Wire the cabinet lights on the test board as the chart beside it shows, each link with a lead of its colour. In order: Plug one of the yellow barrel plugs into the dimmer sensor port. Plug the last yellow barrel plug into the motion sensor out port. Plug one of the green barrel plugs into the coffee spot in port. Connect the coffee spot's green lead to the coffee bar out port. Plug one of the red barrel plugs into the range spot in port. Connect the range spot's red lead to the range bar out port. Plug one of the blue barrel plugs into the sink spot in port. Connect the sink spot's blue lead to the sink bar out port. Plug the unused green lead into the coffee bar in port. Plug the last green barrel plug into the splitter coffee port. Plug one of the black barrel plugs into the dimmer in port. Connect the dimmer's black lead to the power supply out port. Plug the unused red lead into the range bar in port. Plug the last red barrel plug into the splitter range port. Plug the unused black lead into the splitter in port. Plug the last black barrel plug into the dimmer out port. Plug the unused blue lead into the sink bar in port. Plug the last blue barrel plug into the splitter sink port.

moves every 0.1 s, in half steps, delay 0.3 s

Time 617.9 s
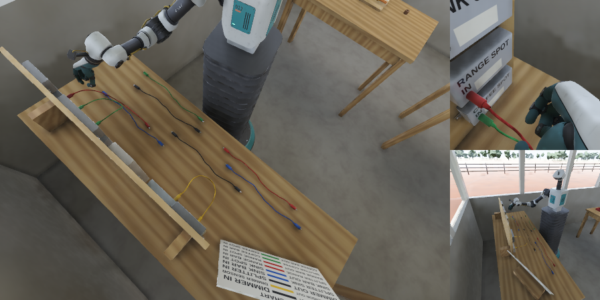C566 R367709406493587452412517544012t517528607i517567608m506543574r490540566l479539560e442688478

R509500499500496500500
R518504496501490502500
R533510492500484504500
R547518488500478504500
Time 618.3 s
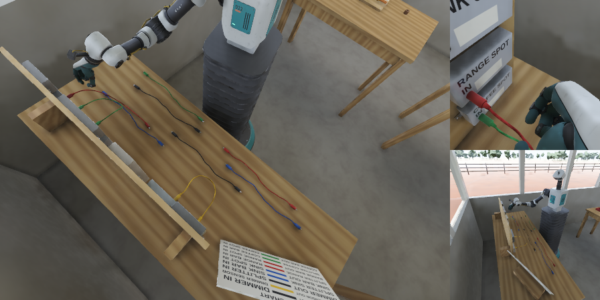C566 R368709406494587451412518543012t517528607i517567608m506543574r490540566l479539560e442688479

R559526485502470503500
R566528481503466505500
R567530480501466506500
R567530480501466506500
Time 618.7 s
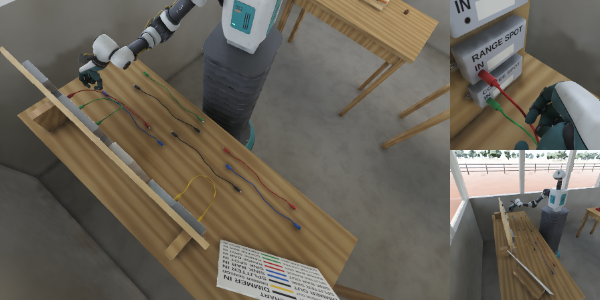C566 R377714403499588452405515528012t517528607i517567608m506543574r490540566l479539560e446692483

R566530481500464504500
R567530480500464504500
R568528482500466504500
R568530482501466506500
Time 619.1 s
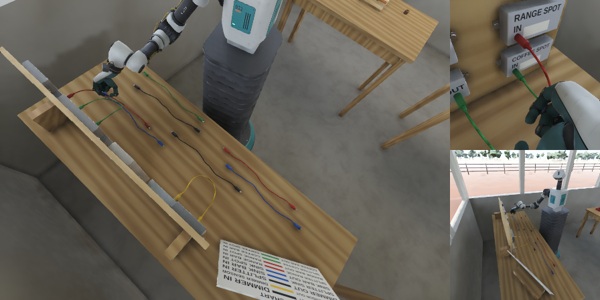C566 R392721399508588454401510503012t517528607i517567608m506543574r490540566l479539560e454697488

R567530480500464507500
R567530480499464505500
R567532480499466505500
R566530481499466505500
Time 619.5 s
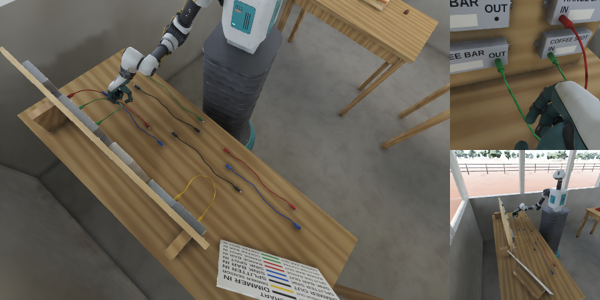C566 R406728395515589457403505477012t517528607i517567608m506543574r490540566l479539560e464702490

R561526481498468504500
R552522485498474504500
R538516489499482503500
R522508494501488502500
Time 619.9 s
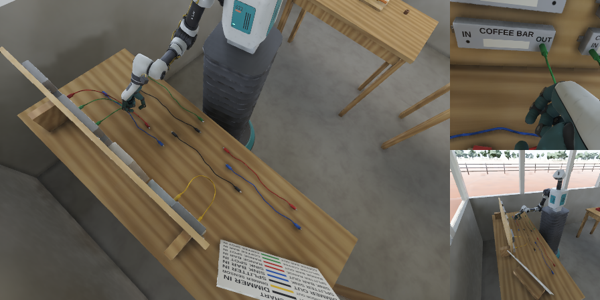C566 R420735391522590461412501453012t517528607i517567608m506543574r490540566l479539560e473706490

R511502495500494500500
hold
hold
hold
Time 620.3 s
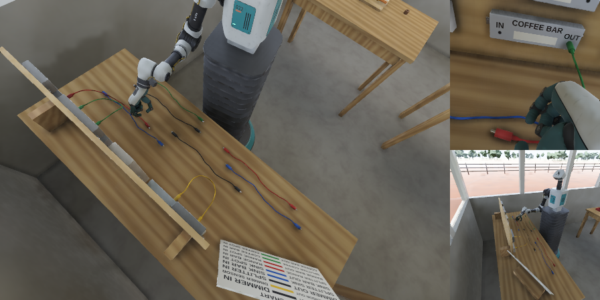C566 R426738390524590463417500445012t517528607i517567608m506543574r490540566l479539560e477707489

R501502495
R503508489500498500500
R503520482500496500500
R503532475500496500500
R504538472500494500500
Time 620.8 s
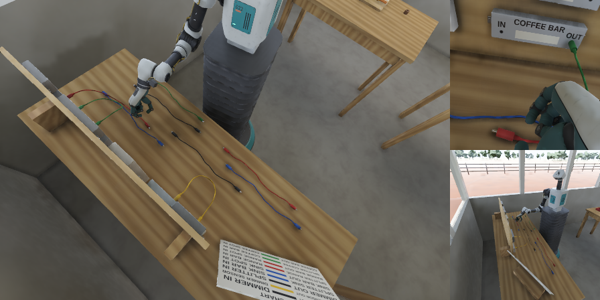C566 R426739389525590463417500444012t517528607i517567608m506543574r490540566l479539560e478707488

R503536475
R504534484501496502500
R504530491
R502526496
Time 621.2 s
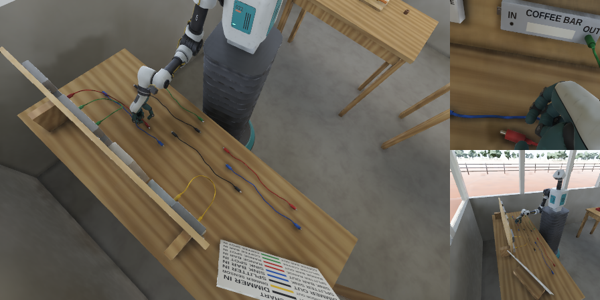C566 R427747383526590464419500441012t517528607i517567608m506543574r490540566l479539560e480708481

R502518499
R503510501
R503506501
hold
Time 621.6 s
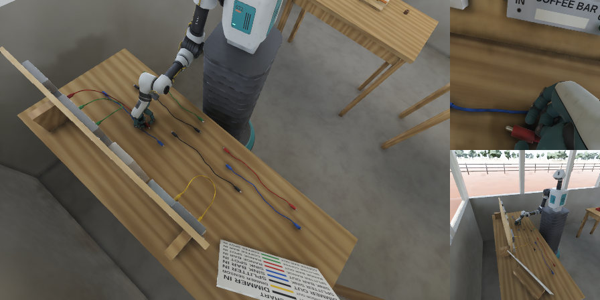C566 R427753382526590465420500440012t517528607i517567608m506543574r490540566l479539560e481709479

hold
Rt500505500i501495500
hold
Ri501495500
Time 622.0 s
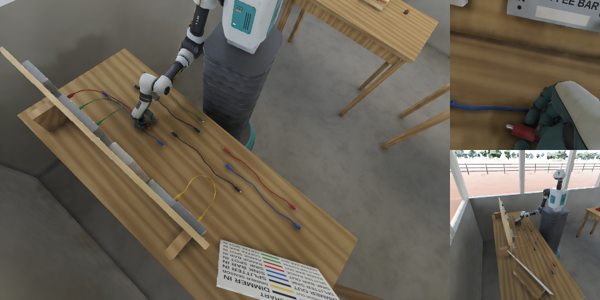C566 R427753382526590465420500440012t518528606i517567608m506543574r490540566l479539560e481709479

Ri500495500
Ri500495500
Rt499502500i500495500
Rt500503500i501495500
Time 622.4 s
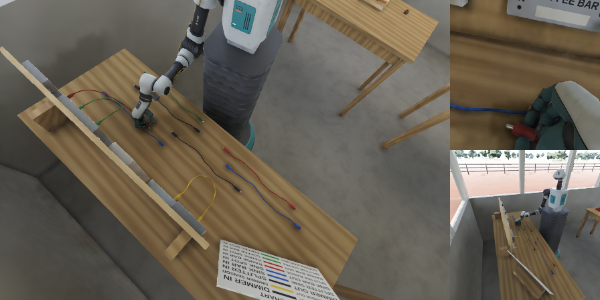C566 R427753382526590465420500440005t518532606i518562608m506543574r490540566l479539560e481709479

R503504501t500501499i500497498
Rt500505498i501494497m500500498r500500498l500501498
Rt501509496i502491495m500500497r500500497l501500497
Rt501510496i502490495m500500497l501501497
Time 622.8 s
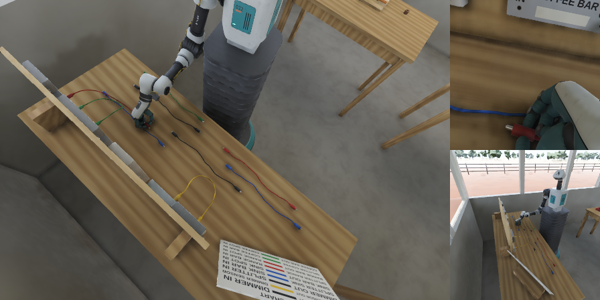C566 R427753382526590465420499440003t518533607i519558608m506543574r490540566l479539560e481709479

Rm500500497r500500497l501501497
Rm500500497r500500497
Rm500500497l500500498
Rm500500497r500501497l500500498
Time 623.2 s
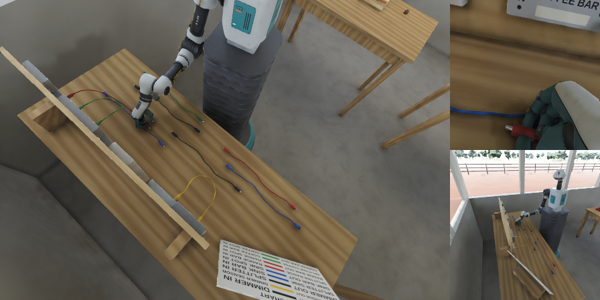C566 R427754382526590465420499440001t518534606i519557608m506543571r490540562l479540556e481709479

R503500501
R503492501499502498500m500500497r500501497l500501498
R501480502
R501456502499504498500t500508496i501491496m500500497r500501498l500501498
R500436500499508498500t500505498i500494498m500501498
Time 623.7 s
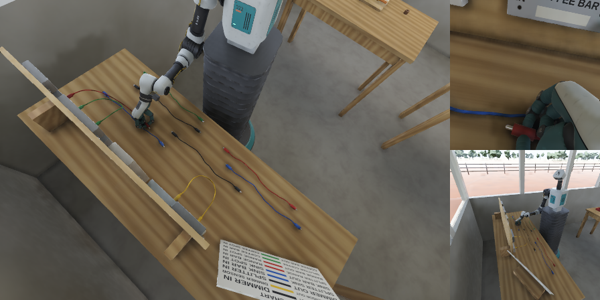C566 R427753382526590465420500440001t518534606i519558608m506543567r490541559l478540553e481709479

R496428500498514497500t500504498i500495498r500501499l500501499
R491428501500518496500m500501499
R480438503503524493500i501495497
R473450505505530492500
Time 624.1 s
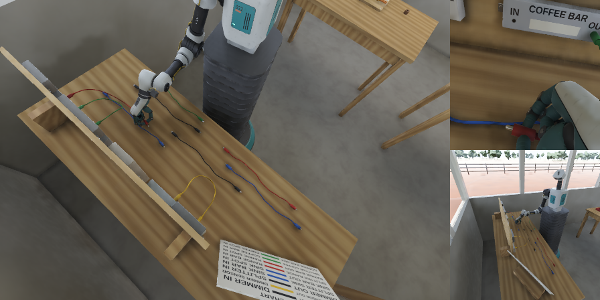C566 R426744382525589462417500444002t517534606i518558608m506544564r490542557l478541551e480709481

R465458505506532491500
R461464505508534490500
R461466505507536489500
R462466507507536489500
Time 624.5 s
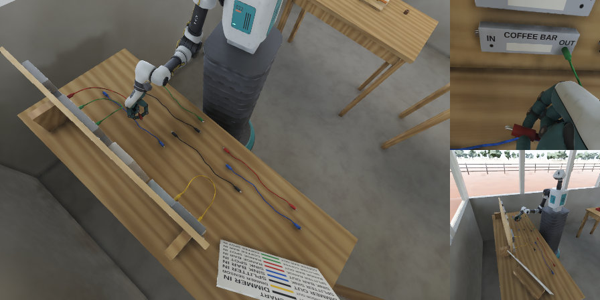C566 R421732383522589459408506462002t517534606i518558608m506545563r490542556l478542551e476708477

R462464507507536489500
R462464507504534488500
R462466507503534489500
R462466507503536489500
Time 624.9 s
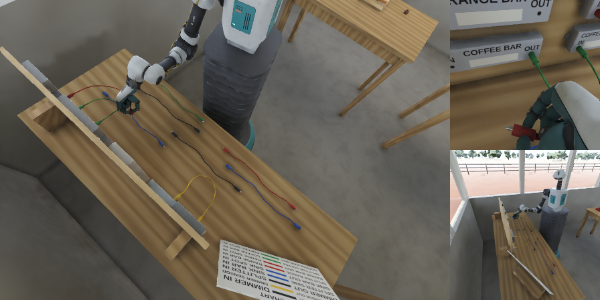C566 R412725385519589458402515488002t517534606i518558608m506545563r490542556l478542551e470705470

R462466507502536487500
R462464507502536487500
R463466504502534487500
R463470501500534488500
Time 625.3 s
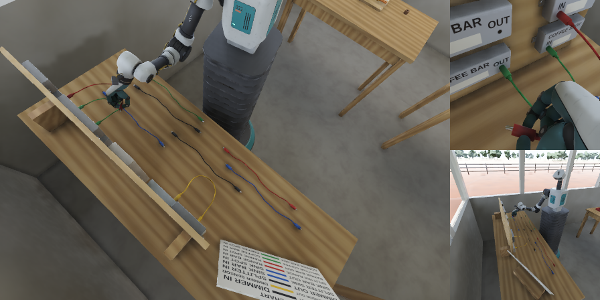C566 R403718386516588455404524514002t517534606i518558608m506545563r490542556l478542551e463701464

R465476493500536493500
R469482484500536496500
R474488476499534498500
R479494473500530500500
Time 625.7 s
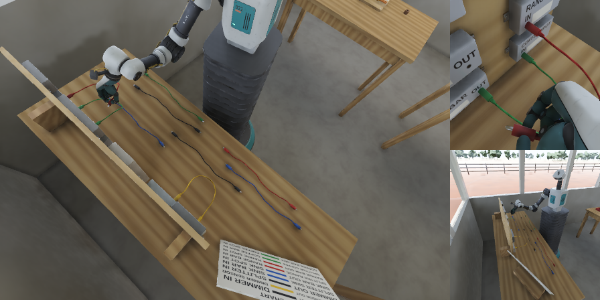C566 R394712387511587452414533539002t517534606i518558608m506545563r490542556l478542551e457696456

R486496478500522500500
R492496486500514500500
R497496495501508502500
hold
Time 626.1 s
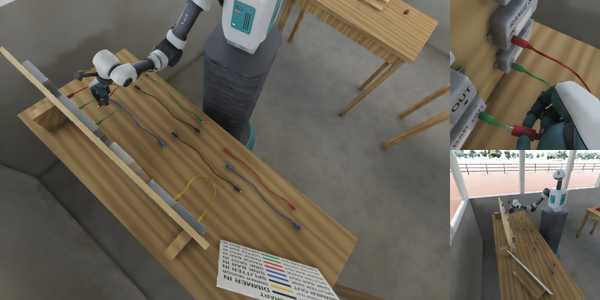C566 R388710381501587450426534558002t517534606i518558608m506545563r490542556l478542551e457692445

hold
hold
hold
hold
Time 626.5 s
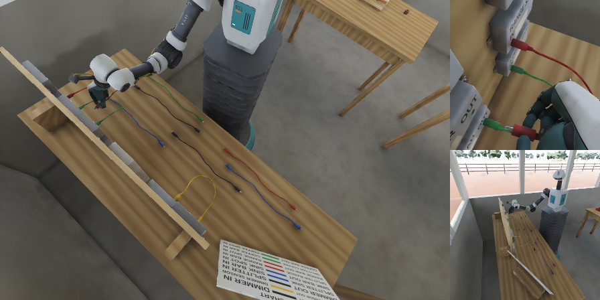C566 R387710380498587450429534562002t517534606i518558608m506545563r490542556l478542551e457691443

R504496502
hold
R502494503
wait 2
R501496497
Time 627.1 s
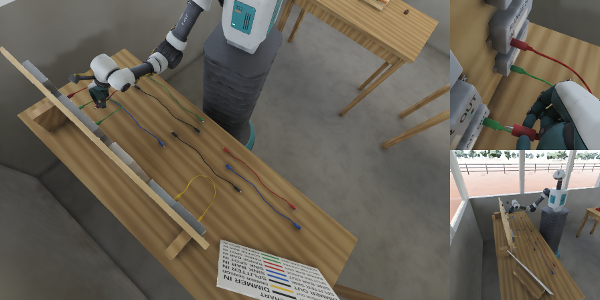C566 R387710380498587450429534562002t517534606i518558608m506545563r490542556l478542551e457691444

R497496490500502500500i501494497
R490496483500506500500
R484498477500508500500
R479496473500508500500
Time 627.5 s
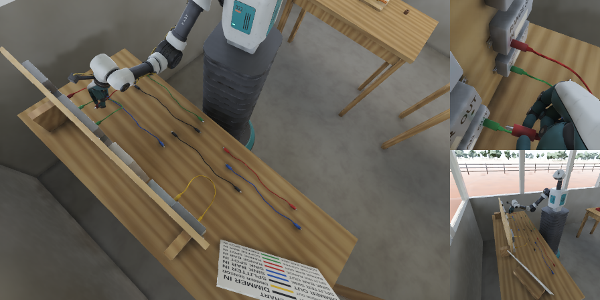C566 R386710380498587450429534562002t517534606i518558608m506545563r490542556l478542551e457690442

R479496473500508500500
R484496477500506500500
R489496481500506500500
R493494488500504500500
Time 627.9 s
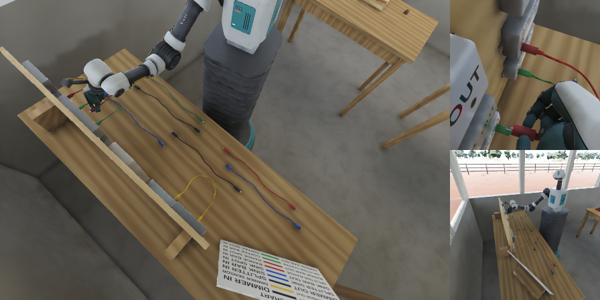C566 R381710374496587451433534566002t517534606i518558608m506545563r490542556l478542551e455685435

R495494491
R497494495500502500500
R498496497t501505498
Rt502506497i502493496
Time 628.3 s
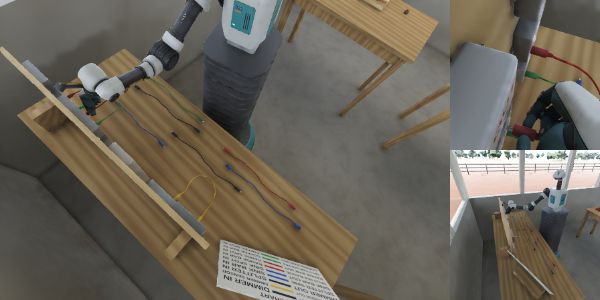C566 R379710371495587451435534568002t517534606i518558608m506545563r490542556l478542551e454681431

R501496497t502508497i502492496
Rt502509496i502491495
Rt502510496i501490495
Rt502511495i501489494
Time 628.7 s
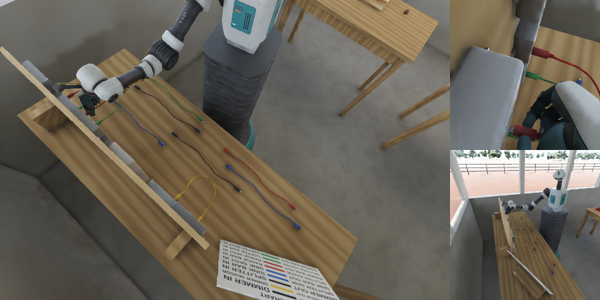C566 R379710371494587451436534569002t517534606i519558608m506545563r490542556l478542551e454680431

Rt503513493i502487492
R500494496500502500500t504520488i504481487
R498494492502506499500t505523486i505478485
R494494487503508498500t505523485
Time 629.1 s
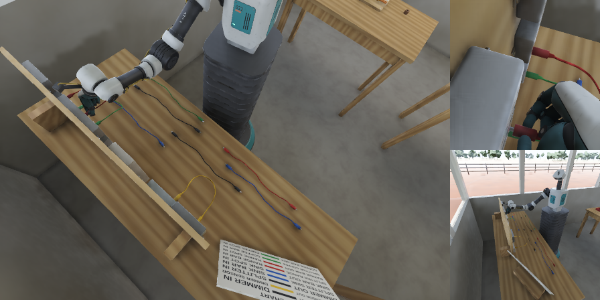C566 R379710370494587451436534569001t516535606i518557608m506545563r490542556l478542551e454680431

R492494484503510498500
R492494484502510499500
R492494484500508500500
R493494485500504500500
